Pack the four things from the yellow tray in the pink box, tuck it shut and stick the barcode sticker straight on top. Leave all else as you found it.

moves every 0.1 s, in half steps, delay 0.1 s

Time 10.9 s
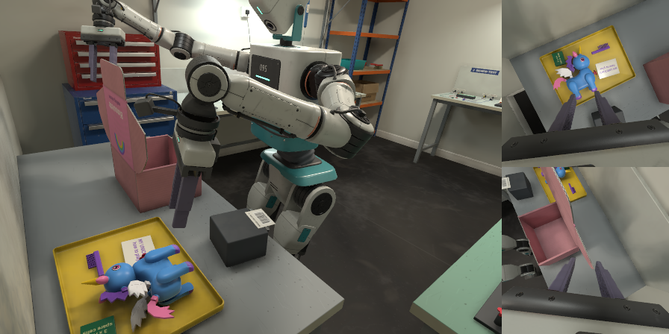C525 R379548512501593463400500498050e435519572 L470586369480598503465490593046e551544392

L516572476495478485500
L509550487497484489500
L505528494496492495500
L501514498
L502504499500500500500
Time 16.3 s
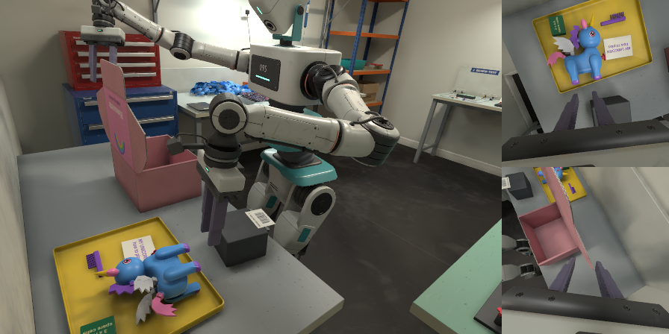C525 R378548511501593463400500498050e435519572 L485600376489599501457494590034e565547391

L465520454493492496500
L476514470
L489506485
L496500495498500501500
hold
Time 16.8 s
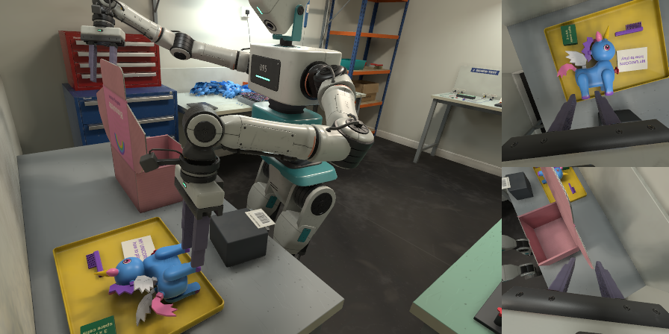C525 R379548512501593463400500498050e435519572 L477604366492600496452499588046e553549392

hold
L502516499
L504532501500502500500
L502544501
L501552502
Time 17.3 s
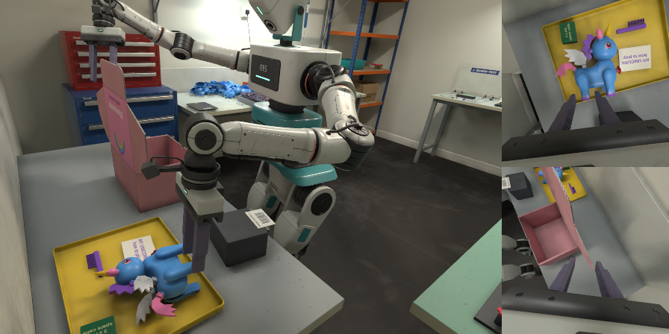C525 R379548512501593463400500498050e435519572 L478609366492600496453500588046e553550392

L501556502
L500554500
L500544500
L500532500
L500522500
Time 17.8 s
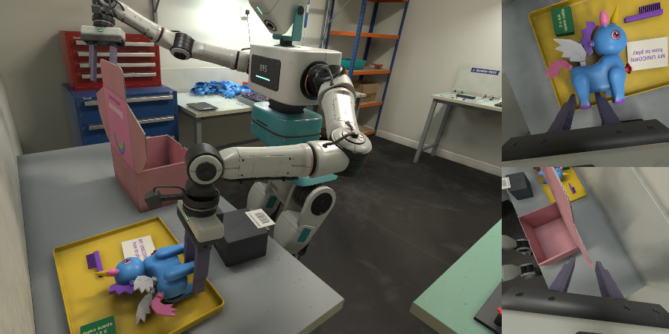C525 R379548511501593463400500498050e435519572 L478623366492600496453500588046e554555394

L500516500
hold
L500502500
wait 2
L500500500500500500460
L500500500500500500460
L500500500500500500460
hold
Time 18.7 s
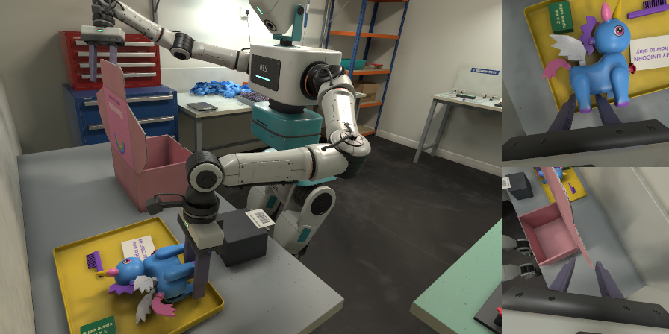C525 R379548512501593463400500498050e435519572 L478625366492600496453500588046e554556394

L500500500500500500460
hold
hold
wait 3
L506478505500502500500
L512452511502506499500
